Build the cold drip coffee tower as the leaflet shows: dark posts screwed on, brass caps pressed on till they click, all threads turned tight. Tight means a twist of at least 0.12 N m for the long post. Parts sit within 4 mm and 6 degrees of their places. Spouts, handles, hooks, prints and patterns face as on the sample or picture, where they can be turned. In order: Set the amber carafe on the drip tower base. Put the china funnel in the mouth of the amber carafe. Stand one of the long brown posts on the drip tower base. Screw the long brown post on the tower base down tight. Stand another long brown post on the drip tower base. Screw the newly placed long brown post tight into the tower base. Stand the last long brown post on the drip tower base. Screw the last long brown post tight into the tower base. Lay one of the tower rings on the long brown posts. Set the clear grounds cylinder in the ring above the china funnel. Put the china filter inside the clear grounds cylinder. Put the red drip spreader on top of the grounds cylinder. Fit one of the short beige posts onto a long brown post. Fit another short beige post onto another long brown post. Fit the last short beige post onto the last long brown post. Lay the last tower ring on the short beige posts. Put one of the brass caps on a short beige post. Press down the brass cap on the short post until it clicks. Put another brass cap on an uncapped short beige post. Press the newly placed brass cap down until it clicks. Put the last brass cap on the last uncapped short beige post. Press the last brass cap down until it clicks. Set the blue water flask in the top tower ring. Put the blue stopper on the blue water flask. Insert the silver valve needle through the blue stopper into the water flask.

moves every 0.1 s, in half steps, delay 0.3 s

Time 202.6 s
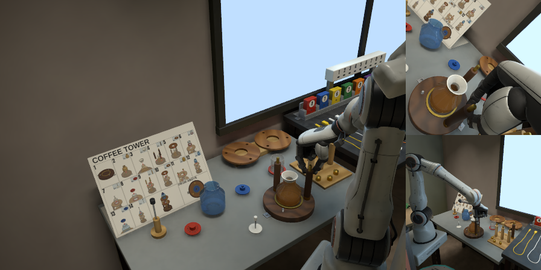C531 R584692501499600500426499567000t512552675i526581678m509563599r486558589l469558580e585576398

Rt499496500i504503500
Rt490501500i510499500
R500500500t485506500i514495500
Rt486509500i512492500
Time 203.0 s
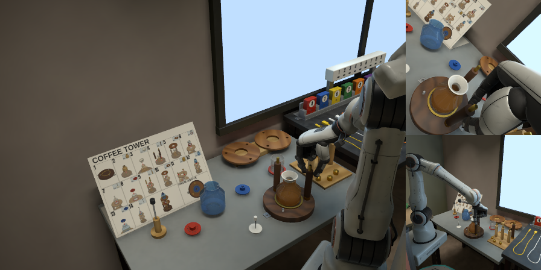C531 R583692500499600500426499567013t519541677i523586678m509563599r486558589l469558580e584576397

Rt494510500i505491499
Rt505512499i498489497
Rt512514498i493485495
Rt514508499i493487496
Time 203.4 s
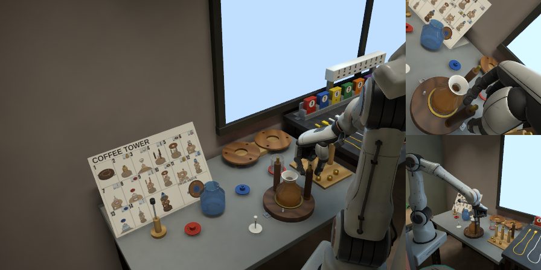C531 R583692500499600500426499567007t504545677i538582678m509563599r486558589l469558580e584576397

Ri493488496
Rt513507499
Rt513507498i493488494
Rt514508498i493488494
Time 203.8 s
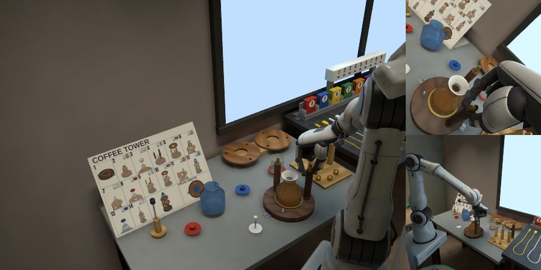C531 R583692500499600500426499567000t506553677i538577678m509563599r486558589l469558580e584576397

Rt515509497i493487494
Rt516509497i495487494
Ri496486495
Rt515510497i497486495
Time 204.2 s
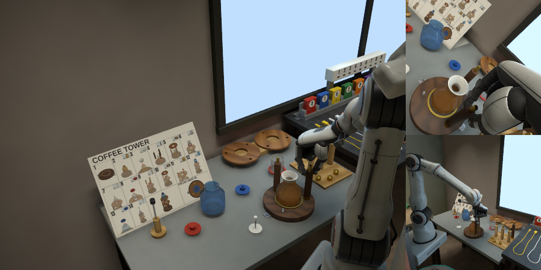C531 R583692500499600500426499567000t508552676i532580678m509563599r486558589l469558580e584576398

Rt509492502i497502500
Rt508490502i499505500
Rt507488501i500507500
Rt501495500i502504500
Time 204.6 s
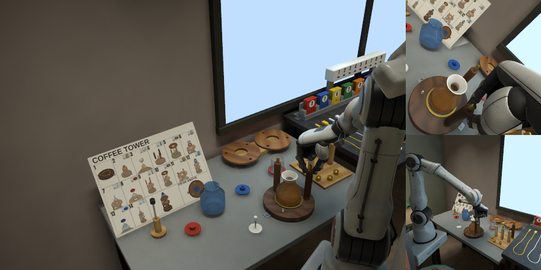C531 R584692501499600500426499567000t512552675i524580678m509563599r486558589l469558580e585576398

Rt493500500i508501500
Rt486505500i513496500
Rt485509500i514492500
Rt491509500i508492500
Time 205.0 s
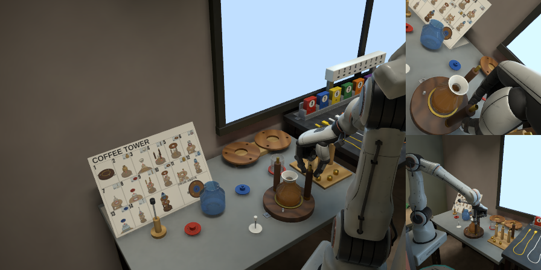C531 R583692500499600500426499567014t519540677i523587678m509563599r486558589l469558580e584576397

Rt501510500i500490499
Rt509513499i494487496
Rt512514498i492484495
Rt513507499i494488495
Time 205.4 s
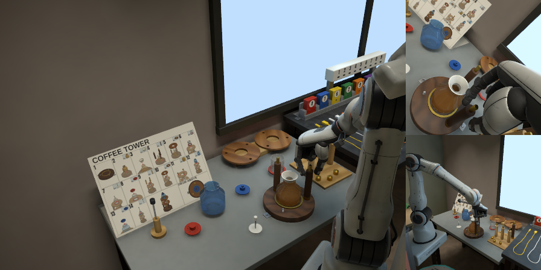C531 R583692500499600500426499567003t503547677i539580678m509563599r486558589l469558580e584576397

Ri494488495
Rt513507499i493489495
Rt514508498i493488495
Rt515508497i493488494
